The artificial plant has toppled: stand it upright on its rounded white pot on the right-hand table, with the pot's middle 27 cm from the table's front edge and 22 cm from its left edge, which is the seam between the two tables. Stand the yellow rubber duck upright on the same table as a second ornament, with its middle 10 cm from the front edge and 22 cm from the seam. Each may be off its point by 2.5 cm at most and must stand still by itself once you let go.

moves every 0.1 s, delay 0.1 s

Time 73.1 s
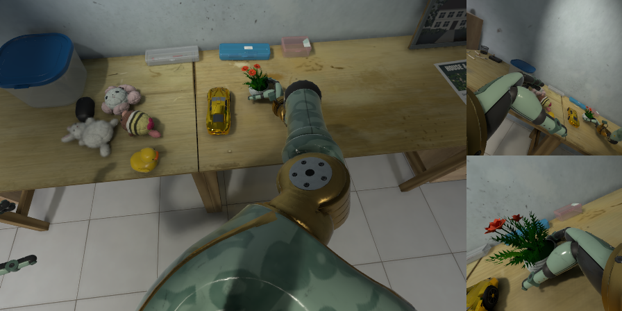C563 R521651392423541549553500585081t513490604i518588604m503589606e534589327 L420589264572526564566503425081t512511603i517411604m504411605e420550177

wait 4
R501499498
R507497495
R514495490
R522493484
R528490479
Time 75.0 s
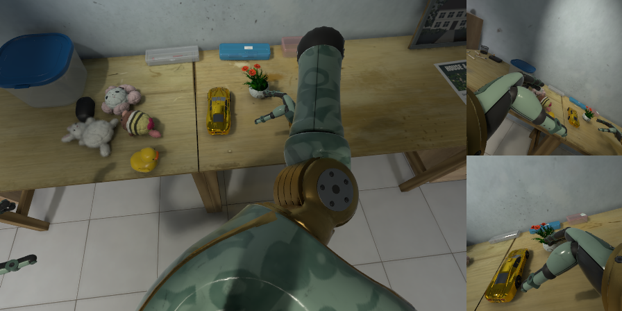C563 R519631355417550525527497596081t513489603i518589604m503590606e535564329 L420589264572526564565503424081t512511603i517411604m504411605e420550177

R454494476500487497500
R453499479499487496500
R452503481499487496500
R451505483500488497500
R451507483500488497500
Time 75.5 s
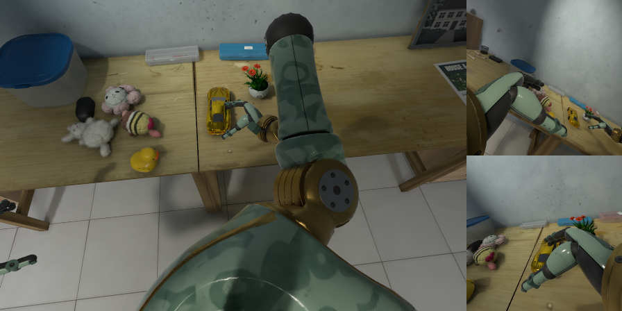C563 R493630343417556506505497600081t513489603i518589604m503590606e522559329 L420589264572526564566503425081t512511603i517411604m504411605e420550177

R451507483499488496500
R451507484499488496500
R451507484500488497500
R455506485500489497500
R459506486499490497500
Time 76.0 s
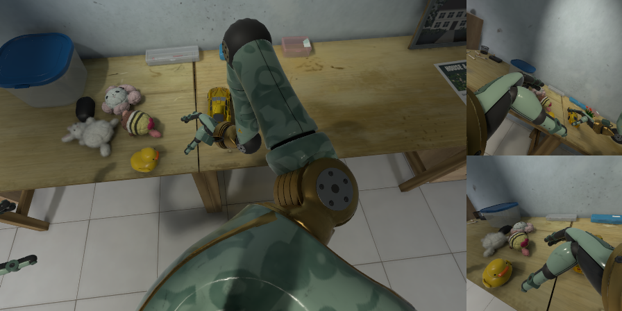C563 R469634335421560489485498599081t513489603i518589604m503590606e506558326 L420589264572526564566503425081t512511603i517411604m504411605e420550177

R464505488499492497500
R470504489500493498500
R477503491500494499500
R483502494500496499500
R491501497
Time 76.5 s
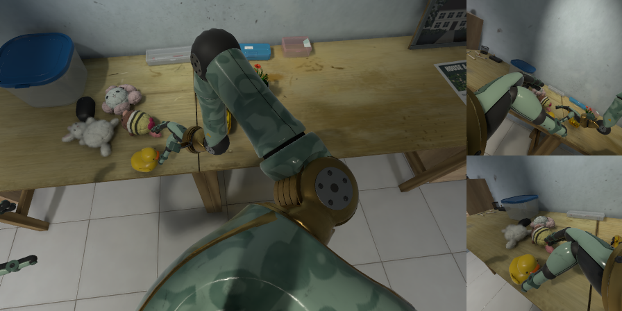C563 R449637328427564477470500595081t513489603i518589604m503590606e495558320 L421589264572526564565503425081t512511603i517411604m504411605e421550177

R498500499
R501500500
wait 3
R502500500
R503500501
hold
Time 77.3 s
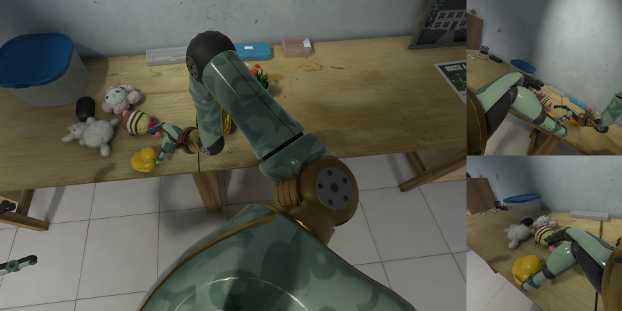C563 R447637328427565476469500595081t513489603i518589604m503590606e494558319 L421589264572526564565503425081t512511603i517411604m504411605e421550177

hold
R501500500
hold
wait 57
R496507498
R491516497
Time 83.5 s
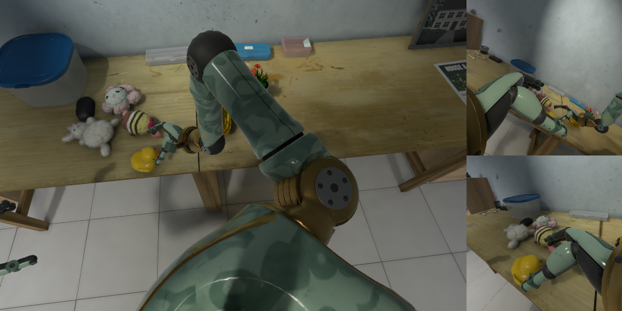C563 R447638328427565476469500595081t513489603i518589604m503590606e494558319 L421589264572526564565503424081t512511603i517411604m504411605e420550177

R487521496
R485523494500499500500
R487522495
R490518496
R493512497
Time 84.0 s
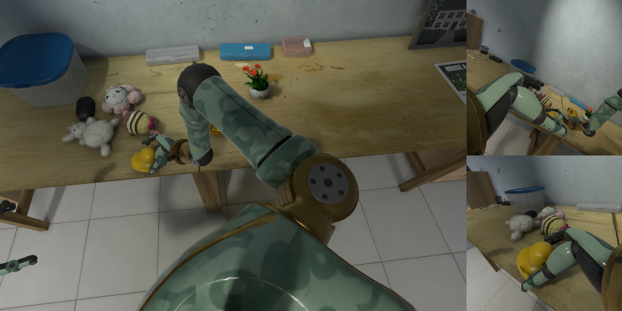C563 R440649325428565476468500595081t513489603i518589604m503590606e489570316 L421589264572526564566503425081t512511603i517411604m504411605e421550177

R496508498
R499504499
hold
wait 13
Rt500503501i500498501m500499500
Rt500510501i500492501m500495499
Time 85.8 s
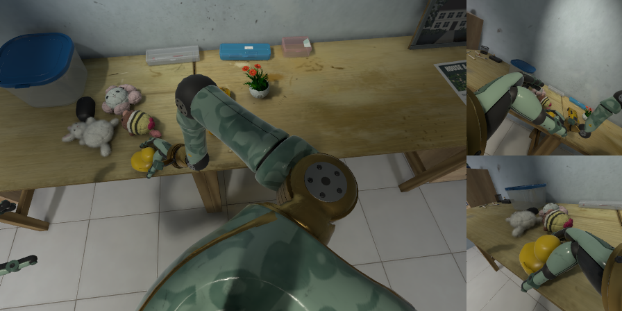C563 R438653325428565476468500595081t513489603i518589604m503590606e487574315 L421589264572526564565503424081t512511603i517411604m504411605e421550177

Rt500509501m500495500
Rm500495500
Rt500505500i500496500m500495500
Rt500505500i500495500m500495500
Rt500506500i500495500m500495500
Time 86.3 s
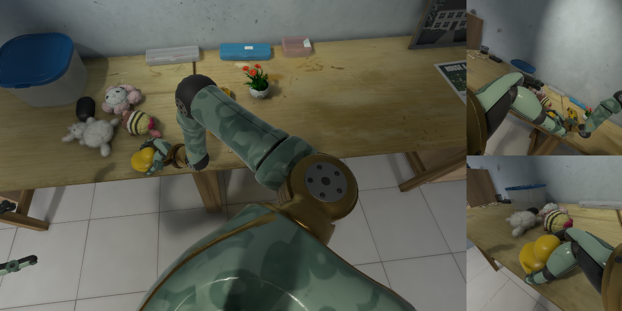C563 R438653325428565476468500595069t513500604i518580605m503583605e487574315 L421589264572526564565503424081t512511603i517411604m504411605e421550177

Rt500501500i500501500m500495500
Ri500501500m500495500
Rt500503500i500498500m500499500
Rt500511501i500492501m500498500
Rt501519500i500488501m500496500
Rt501523499i500486501m500493500
